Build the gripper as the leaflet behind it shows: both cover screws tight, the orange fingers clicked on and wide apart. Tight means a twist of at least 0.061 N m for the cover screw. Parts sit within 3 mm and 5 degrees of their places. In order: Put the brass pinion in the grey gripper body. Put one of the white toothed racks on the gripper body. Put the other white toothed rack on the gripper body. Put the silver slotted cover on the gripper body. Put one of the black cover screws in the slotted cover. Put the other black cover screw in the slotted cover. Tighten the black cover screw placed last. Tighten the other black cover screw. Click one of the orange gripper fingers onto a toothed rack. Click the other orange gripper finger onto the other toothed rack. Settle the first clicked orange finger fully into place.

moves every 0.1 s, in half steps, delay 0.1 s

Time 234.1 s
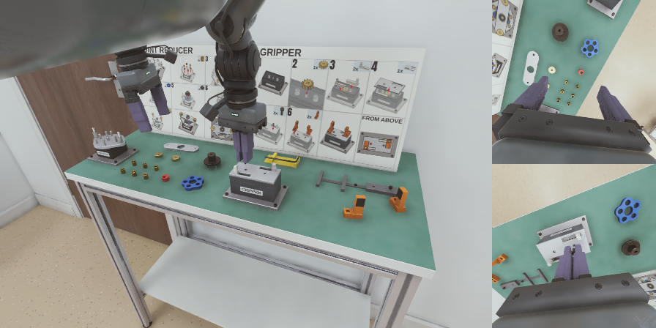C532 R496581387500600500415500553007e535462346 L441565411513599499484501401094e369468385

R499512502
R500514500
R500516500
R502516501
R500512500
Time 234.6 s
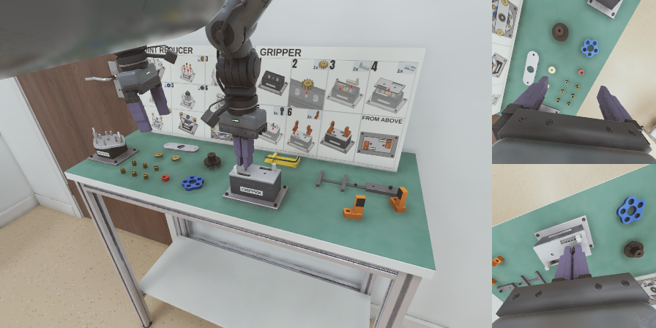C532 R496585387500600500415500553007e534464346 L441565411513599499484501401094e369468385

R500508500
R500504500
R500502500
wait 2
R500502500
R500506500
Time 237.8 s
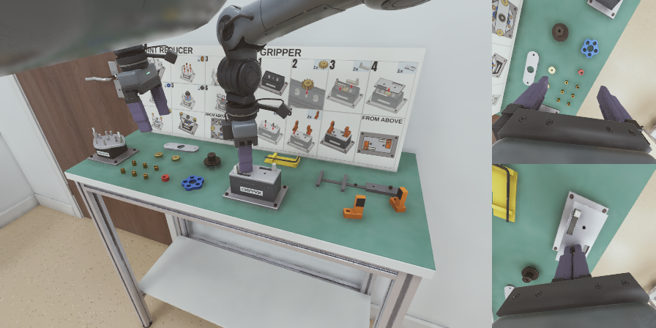C532 R496588387501600499494499400007e543492339 L441565411513599499484501401094e369468385

R499502502500604500500e497500501
R499502502500602500500e501502498
R499502502502602501500e503504499
R499502502501604498500e501500498
R499500502501596498500e497502501
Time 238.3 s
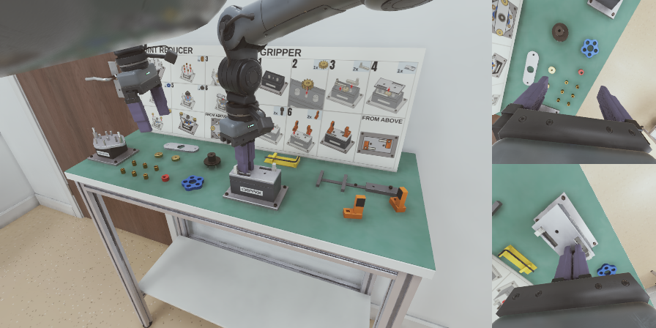C532 R496588387500600499418500442007e543493339 L441565411513599499484501401094e369468385

R499500502500560500500
hold
hold
hold
R499500502502500501514
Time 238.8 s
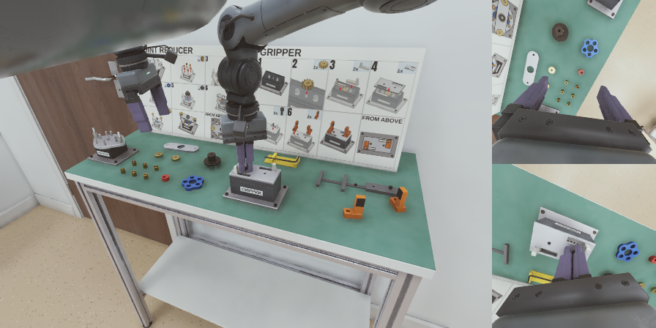C532 R496588387500600499401500485007e543493339 L441565411513599499484501401094e369468385

R499500502502500501507
hold
hold
R496486500500500500500e501484505
R497460501e506456513
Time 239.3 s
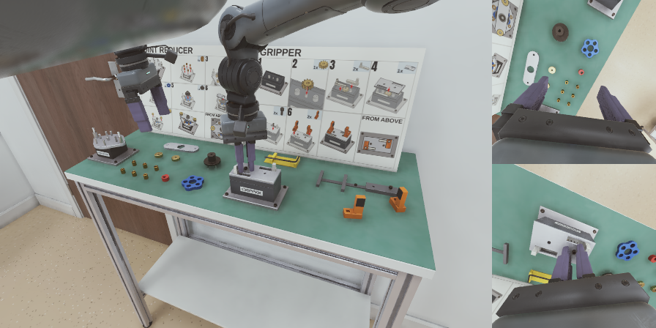C532 R496588387500600499401500486014e544493339 L441565411513599499484501401094e369468385

R501456503500478500500e508440514
R502478501500436500500e499450513
R499496497500410500500e494466510
R499502497500404500500
R502500501500402500500
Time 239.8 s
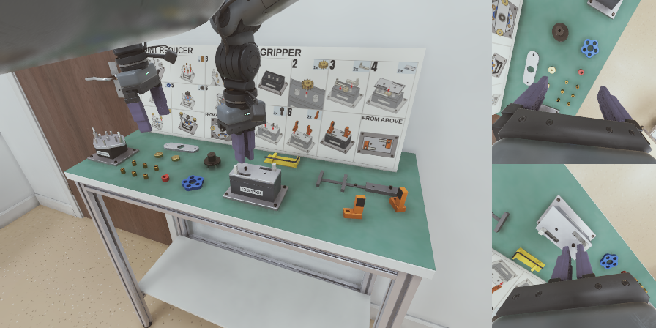C532 R496581387500600500427500432014e544480342 L440565411513599499484501401094e369468385

R502500501499402502500
R500500500499402502500
R500500500500402500500
R500500500500402500500
R500500500500402500500
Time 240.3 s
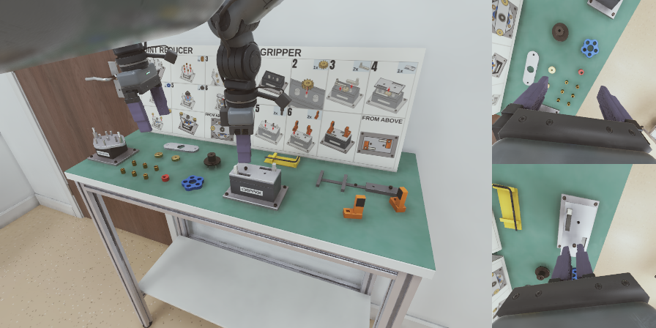C532 R496581387500600499504499400014e542475344 L441565411513599499484501401094e369468385

R500500500500402500500
R500500500500402500500
R500500500500402500500
R500498500499402502500e495488501
R500498500499402502500e504504500
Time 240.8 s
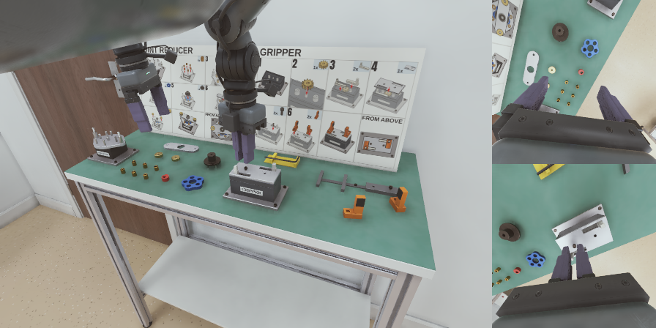C532 R496581387501600499584499445014e537467345 L441565411513599499484501401094e369468385

R501500498502402501500e507504500
R500500500502402501500e503498499
R499500502500402500500e497500501
R500502500499402502500e501504503
R500500500499402502500e502502501
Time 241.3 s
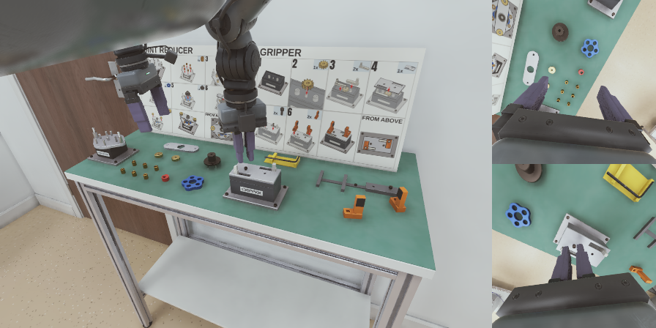C532 R496581387500600500593500536014e538467345 L441565411513599499484501401094e369468385

R502500501500424500500
R500500500500466500500e499502502
R498500499500492500500
hold
hold
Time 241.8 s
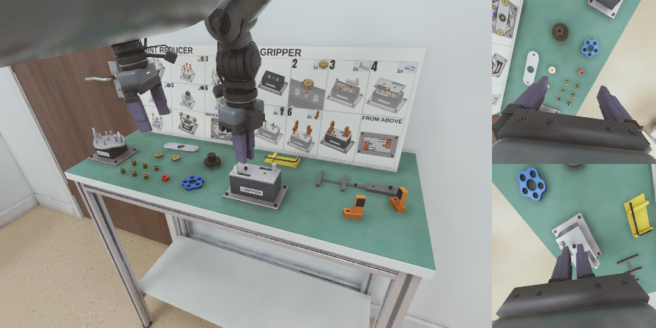C532 R496581387500600499569500573014e538468345 L441565411513599499484501401094e369467385

R519498500500496500526
R540496498500490500500
R561494494500484500500
R575496491500478500500
R591498491500472500500e571494479
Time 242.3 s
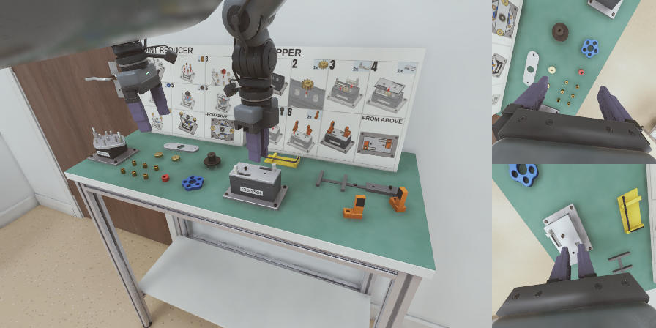C532 R506580386500600500561500579025e544465344 L441565411513599499484501401094e369467385

R600498492499470502500e576496473
R603502491499470502500e572502468
R602504493500470500500e569510466
R603508491500470500500e565514464
R603510491500470500500e558514465
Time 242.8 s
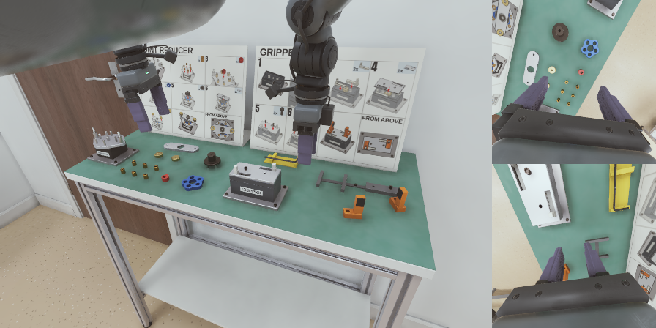C532 R534581384500600500536500593040e563465336 L441565411513599499484501401094e369468385

R604512489500470500500e555516463
R603512491500470500500e547516463
R603514491500470500500e538512471
R600516492500470500500e526502480
R593518492500472500500
